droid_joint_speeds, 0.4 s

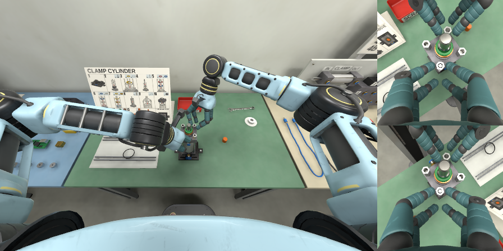R joints 84 25 -86 81 111 -90 0, 445 -34 188, -37 25 -89, 56 83 0, 18, tips 19 -17 130, 19 17 131, -19 11 129, -19 -11 129. L joints 88 40 -95 138 -121 77 -22, 367 34 185, 37 -24 -90, -55 -83 -1, 18, tips 19 17 130, 19 -17 130, -19 -11 129, -19 11 128. Torso joints 776. Base. Head 0 54. Camera 128 0 616, 58 0 -81, 0 -100 0

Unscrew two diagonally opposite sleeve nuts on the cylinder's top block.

[0.06, 0.55, -0.11, 0.83, -0.32, 0.73, 1.61, 0.87, 0.000, 0.013, 0.000, 0.000, -0.015, 0.000, 0.000, -0.008, 0.003, 0.000, 0.008, 0.003, 0.03, 0.24, 0.03, -0.41, 0.99, -0.44, -2.30, 0.87, 0.000, -0.011, 0.000, 0.000, 0.011, 0.003, 0.000, 0.005, 0.004, 0.000, -0.004, 0.004, -0.002, 0.000, 0.000, 0.000, 0.00, 0.00]
